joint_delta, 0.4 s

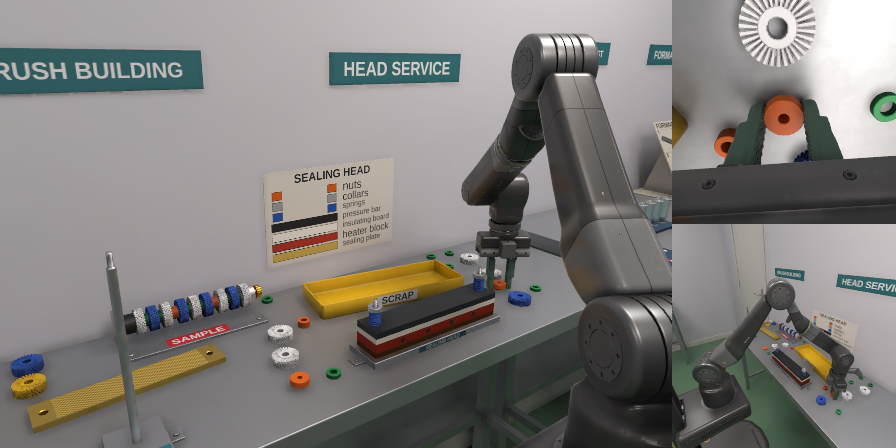R joints 27 51 76 0 53 6, 527 -316 796, -1 0 -100, -55 -84 0, 30. Torso joints 391. Base. Camera -174 582 1283, 80 -51 -30, -54 -84 0

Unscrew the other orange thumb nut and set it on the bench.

R500500500500500500517
